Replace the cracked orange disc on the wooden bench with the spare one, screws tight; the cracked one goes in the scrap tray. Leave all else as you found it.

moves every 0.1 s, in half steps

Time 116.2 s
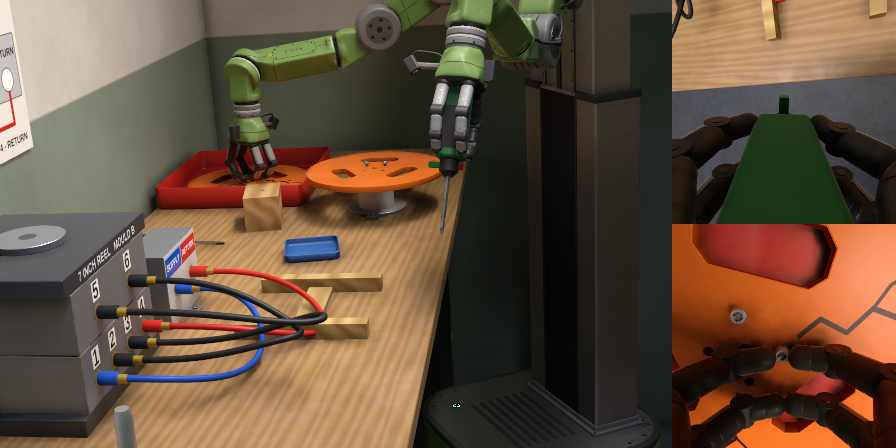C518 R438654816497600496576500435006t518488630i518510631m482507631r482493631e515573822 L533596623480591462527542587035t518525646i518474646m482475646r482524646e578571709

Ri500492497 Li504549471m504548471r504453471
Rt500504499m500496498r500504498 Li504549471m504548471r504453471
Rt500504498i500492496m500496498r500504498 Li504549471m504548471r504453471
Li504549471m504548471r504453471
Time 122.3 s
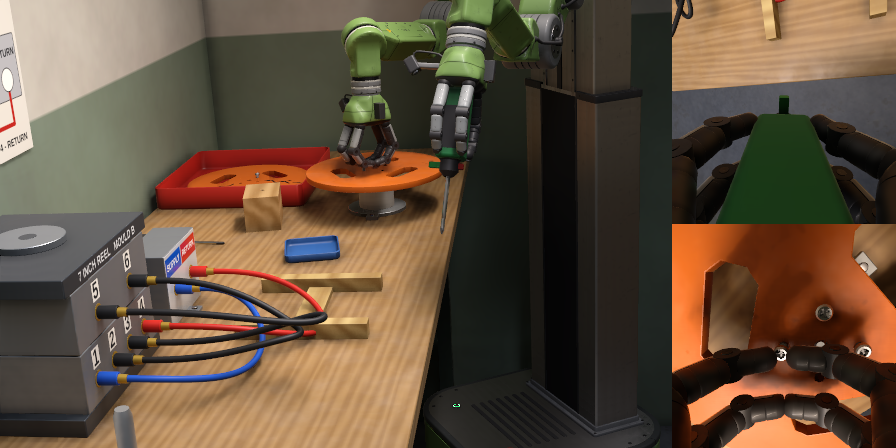C518 R504635754497600492582507556005t518488631i518509631m482506629r482494629e553574820 L533596623480591462527542587035t518525646i518474646m482475646r482524646e578571709

Rt500499500i500501500m500501500r500499500 Li503549471m503548471r503453471
Rt500498500i500502500r500499500 Li503549471m503548471r503453471
Rt500497500i500503500m500502500r500498500 Li503549471m503548471r503453471
Rt500495500i500505500m500507500r500493500 Li503549471m503548471r503453471
Rt500497500i500505500m500508501r500492501 Li503549471m503548471r503453471
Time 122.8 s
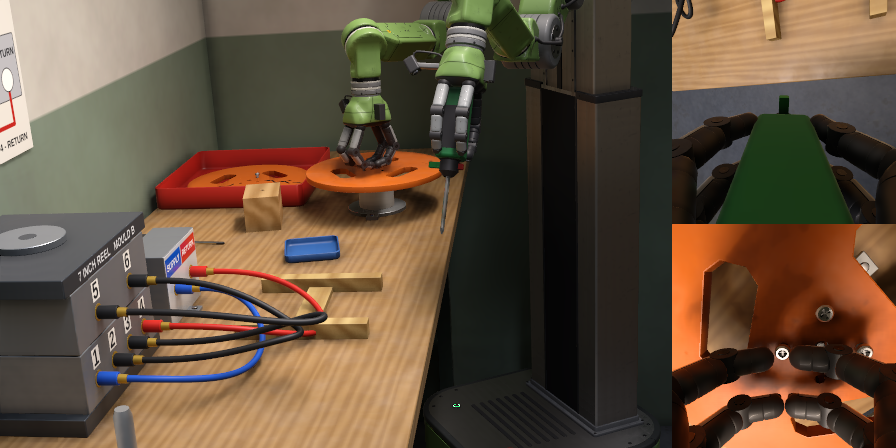C518 R504636754497600492582507556010t518486631i518512631m482509630r482491630e553574820 L533596623480591462527542587035t518525646i518474646m482475646r482524646e578571709

Li503549471m503548471r503453471
Li503549471m503548471r503453471
Rm500502500 Li503549471m503548471r503453471
Li503549471m503548471r503453471
Li503549471m503548471r503453471
Li503549471m503548471r503453471
Li503549471m503548471r503453471
Li503549471m503548471r503453471
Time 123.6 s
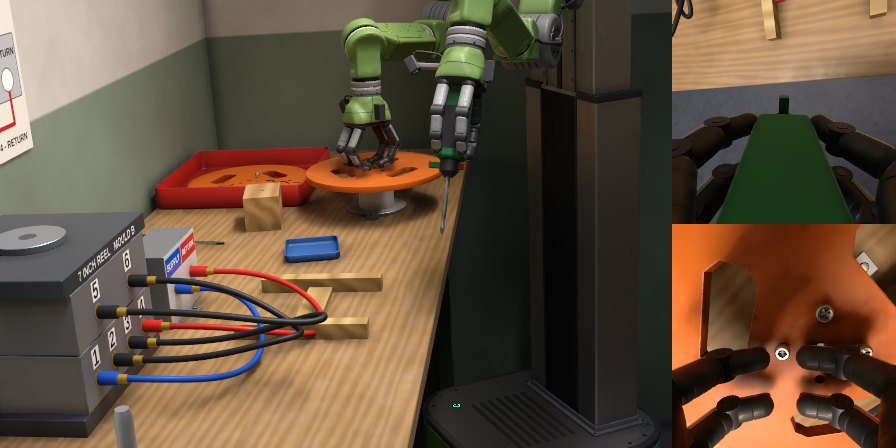C518 R504636754497600492582507556016t518484631i518516631m482516630r482485631e553574820 L533596623480591462527542587035t518525646i518474646m482475646r482524646e578571709

R501496504 Li503549471m503548471r503453471
R499482504500500502500 Li503549471m503548471r503453471
R489470504498502502500 Li503549471m503548471r503453471
R460472508495512505500 Li503549471m503548471r503453471
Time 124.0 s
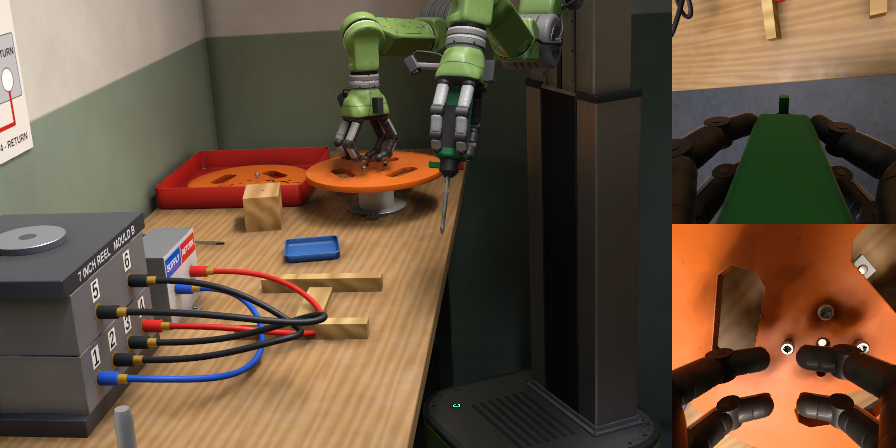C518 R502632754496600491583508555016t518484631i518516631m482516630r482485631e553573820 L533596623480591462527542587035t518525646i518474646m482475646r482524646e578571709

R430482514492524509500 Li503549471m503548471r503453471
R410488520490530510500 Li503549471m503548471r503453471
R402488527489530512500 Li503549471m503548471r503453471
R401488532489530512500 Li503549471m503548471r503453471
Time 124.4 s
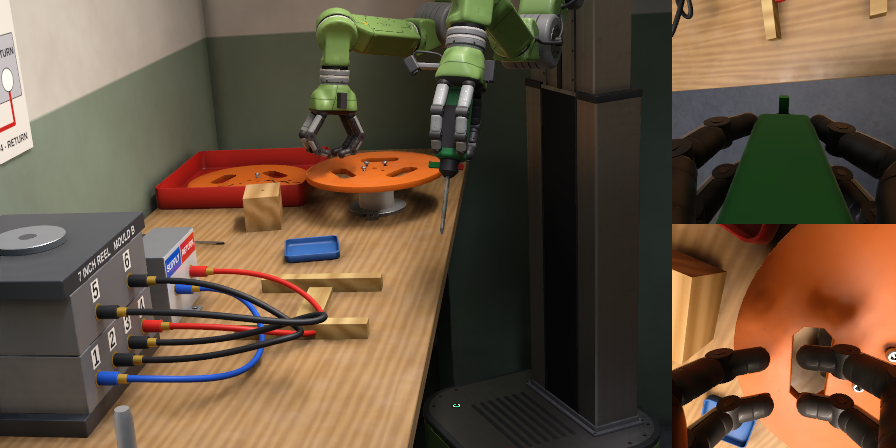C518 R482629758487598486592518535016t518484631i518516631m482516630r482485631e549574818 L533596623480591462527542587035t518525646i518474646m482475646r482524646e578571709

R404488539491532514500 Li503549471m503548471r503453471
R409492546491532514500 Li503549471m503548471r503453471
R409494552491530514500 Li503549471m503548471r503453471
R414498560491530512500 Li503549471m503548471r503453471
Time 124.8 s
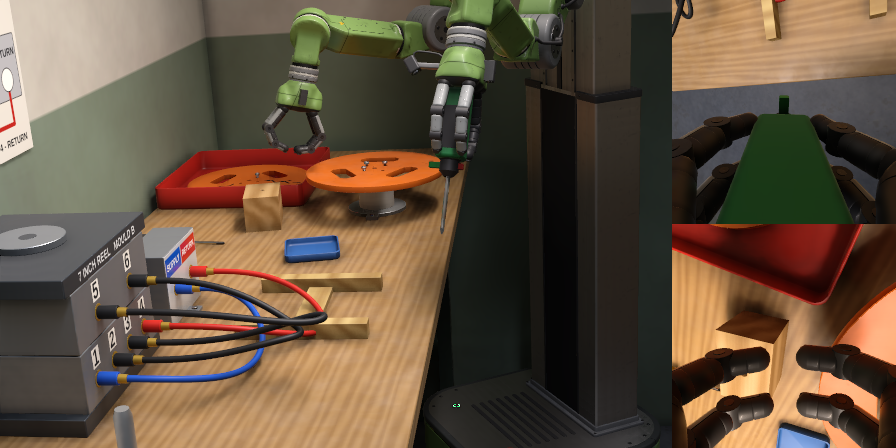C518 R462628768474595483595528512016t518484631i518516631m482516630r482485631e545576817 L533596623480591462527542587035t518525646i518474646m482475646r482524646e578571709

R419498567493532513500 Li503549471m503548471r503453471
R425498574494532511500 Li503549471m503548471r503453471
R432500580494532507500 Li503549471m503548471r503453471
R439500585497534504500 Li503549471m503548471r503453471
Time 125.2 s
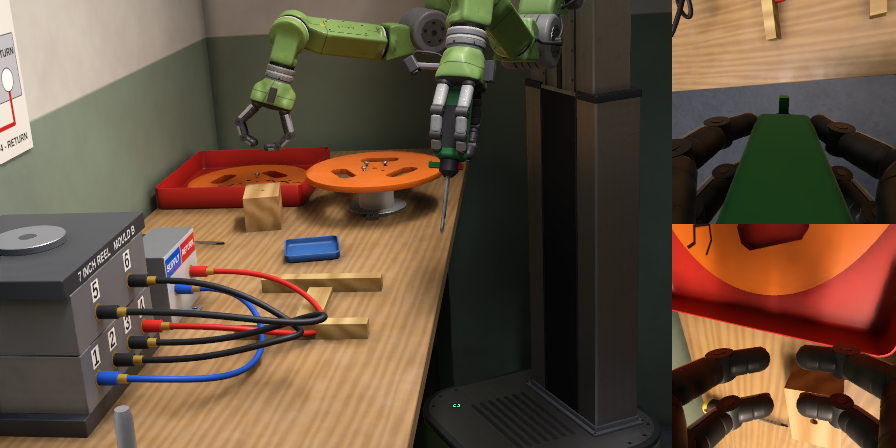C518 R446628784466593486594533488016t518484631i518516631m482516630r482485631e540577818 L533596623480591462527542587035t518525646i518474646m482475646r482524646e578571709

R446498591498534500500 Li503549471m503548471r503453471
R458500593497534493500 Li503549471m503548471r503453471
R470504592499534487500 Li503549471m503548471r503453471
R480518586499534484500 Li503549471m503548471r503453471
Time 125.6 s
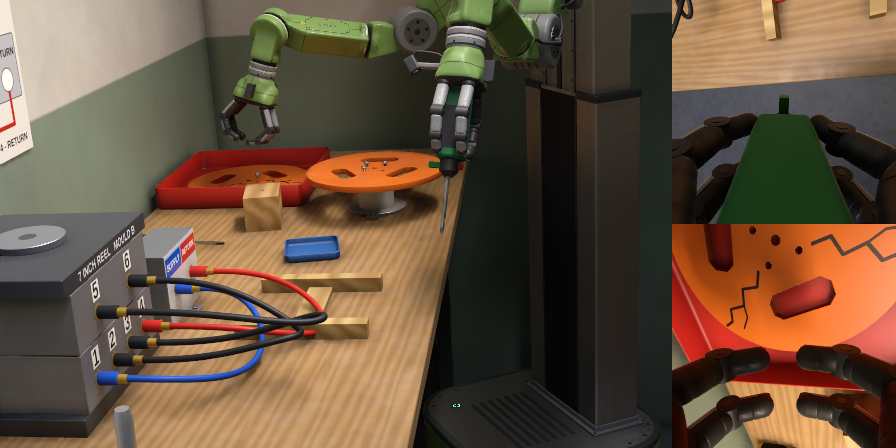C518 R437629803469595493590527465016t518484631i518516631m482516630r482485631e534576820 L533596623480591462527542587035t518525646i518474646m482475646r482524646e578571709

R487532579498532481500 Li503549471m503548471r503453471
R495546573498530479500e461490512 Li503549471m503548471r503453471
R498554567499528477500e456490513 Li503549471m503548471r503453471
R502562560499526477500e452492512 Li503549471m503548471r503453471
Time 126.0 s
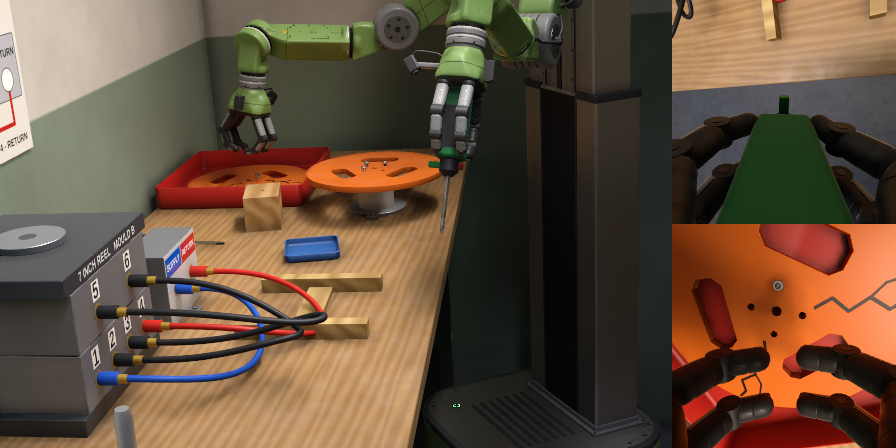C518 R436639818484599496583512445016t518484631i518516631m482516630r482485631e525574823 L533596623480591462527542587035t518525646i518474646m482475646r482524646e578571709

R503562552499524477500 Li503549471m503548471r503453471
R504548540498518481500 Li503549471m503548471r503453471
R502534527499512487500 Li503549471m503548471r503453471
R503516513499506494500 Li503549471m503548471r503453471
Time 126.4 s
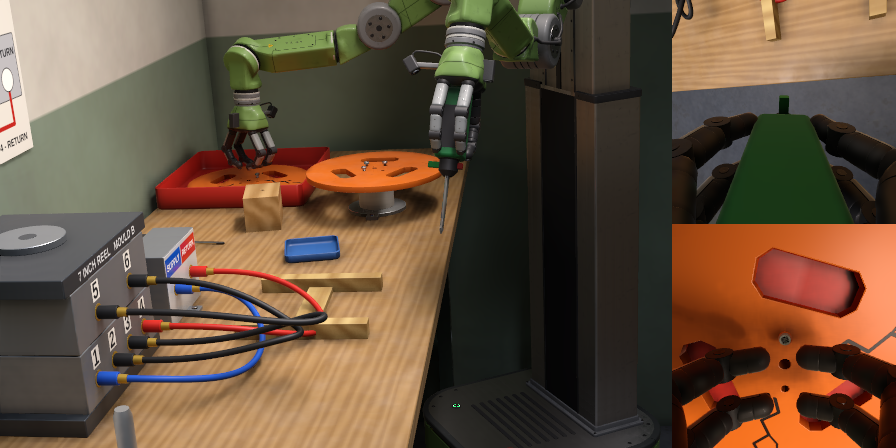C518 R437649825496600496577501436016t518484631i518516631m482516630r482485631e516573825 L533596623480591462527542587035t518525646i518474646m482475646r482524646e578571709

R503504505 Li503549471m503548471r503453471
Li503549471m503548471r503453471
Li503549471m503548471r503453471
Li503549471m503548471r503453471
Li503549471m503548471r503453471
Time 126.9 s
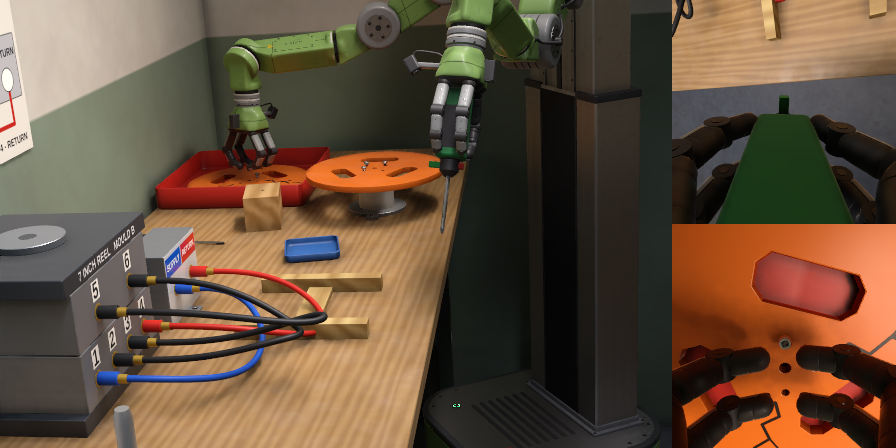C518 R437649826496600496576500436016t518484631i518516631m482516630r482485631e516573825 L533596623480591462527542587035t518525646i518474646m482475646r482524646e578571709

Li503549471m503548471r503453471
R502498500 Li503549471m503548471r503453471
R502498500 Li503549471m503548471r503453471
Li503549471m503548471r503453471
Li503549471m503548471r503453471
Li503549471m503548471r503453471
R502504500 Li503549471m503548471r503453471
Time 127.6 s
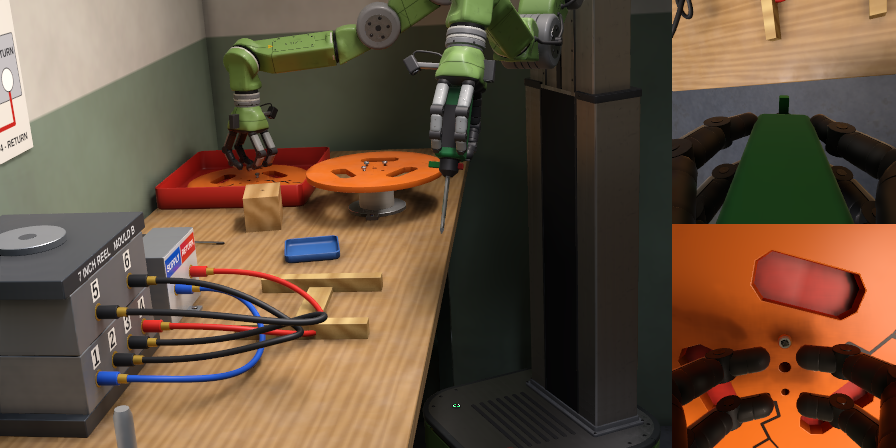C518 R437649825496600496577501436016t518484631i518516631m482516630r482485631e516573825 L533596623480591462527542587035t518525646i518474646m482475646r482524646e578571709

R504514501500502498500 Li503549471m503548471r503453471
R504520501 Li503549471m503548471r503453471
R502518502 Li503549471m503548471r503453471
R502512502 Li503549471m503548471r503453471
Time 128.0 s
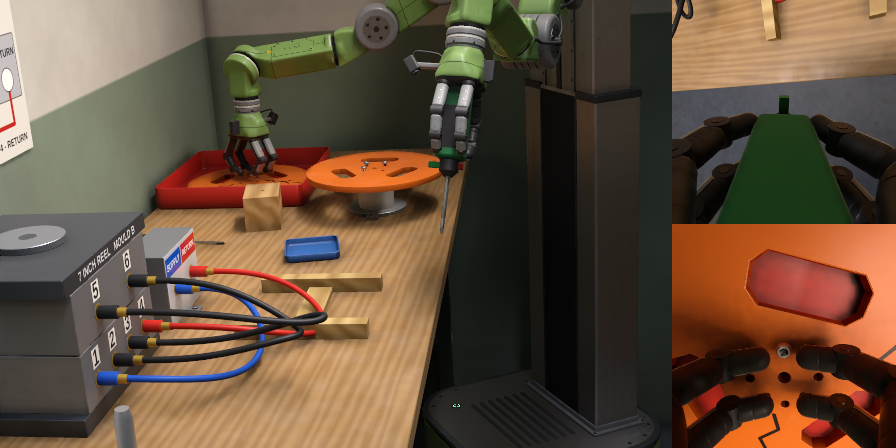C518 R437653825497600496576500435016t518484631i518516631m482516630r482485631e515573825 L533596623480591462527542587035t518525646i518474646m482475646r482524646e578571709

Li503549471m503548471r503453471
R502500500 Li503549471m503548471r503453471
Rt500504500i500497500m500497500r500503500 Li503549471m503548471r503453471
Rt500506500i500494500m500495500r500505500 Li503549471m503548471r503453471
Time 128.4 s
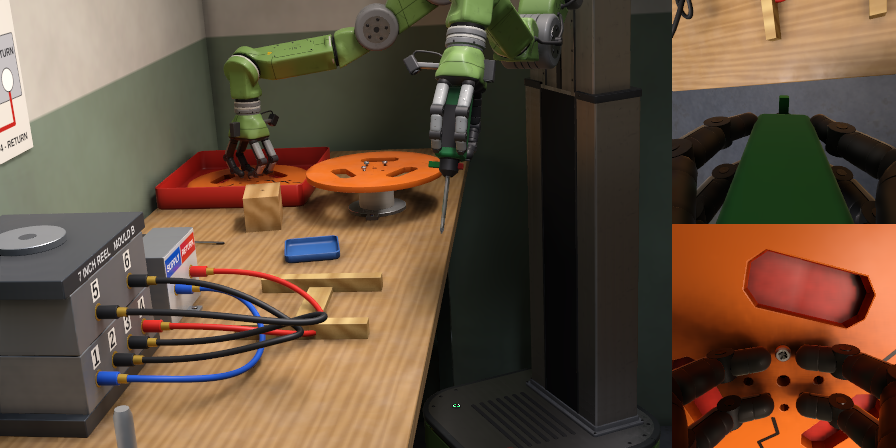C518 R437654825497600496576500435013t518486631i518515631m482515630r482486631e515574825 L533596623480591462527542587035t518525646i518474646m482475646r482524646e578571709

R502500502r500505500 Li503549471m503548471r503453471
Rt500504500i500494499m500495500r500505500 Li503549471m503548471r503453471
Rt500498500i500499499m500495500r500505500 Li503549471m503548471r503453471
Rm500495500r500505499 Li503549471m503548471r503453471
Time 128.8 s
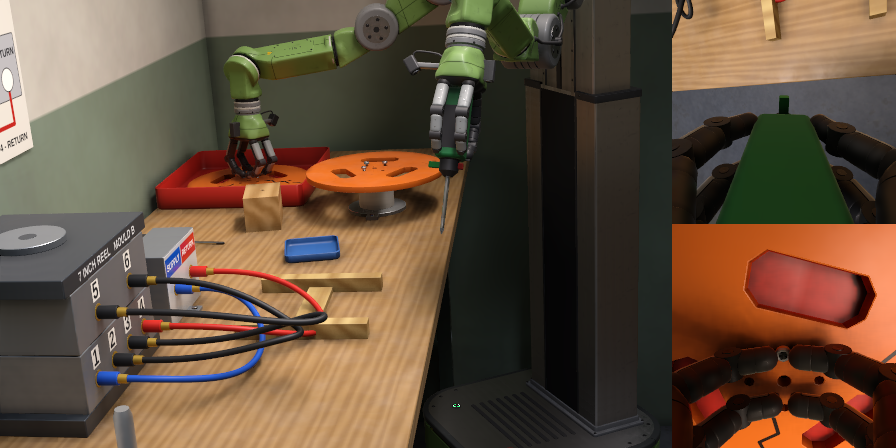C518 R437654825497600496576500435007t518488631i518511631m482509631r482492631e515574825 L533596623480591462527542587035t518525646i518474646m482475646r482524646e578571709

Rm500495500r500505500 Li503549471m503548471r503453471
Rt500501499i500498499m500499499r500501499 Li503549471m503548471r503453471
Rt500504498i500495498m500497498r500503498 Li503549471m503548471r503453471
Rt500505498i500493497m500495496r500505496 Li503549471m503548471r503453471
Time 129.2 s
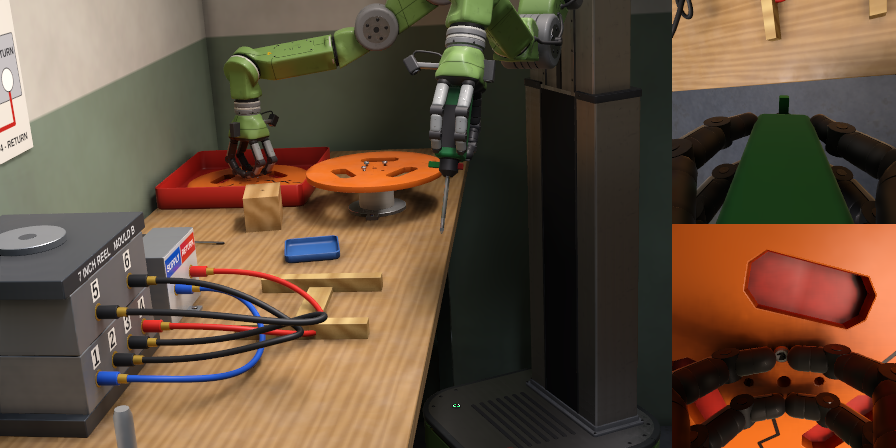C518 R437654825497600496576500435006t518488630i518510630m482507630r482494630e515574825 L533596623480591462527542587035t518525646i518474646m482475646r482524646e578571709

Ri500494497m500496497 Li503549471m503548471r503453471
Rm500496498r500504498 Li503549471m503548471r503453471
Li503549471m503548471r503453471
Li503549471m503548471r503453471
Li503549471m503548471r503453471
Rt500502499i500496498m500497499r500503499 Li503549471m503548471r503453471
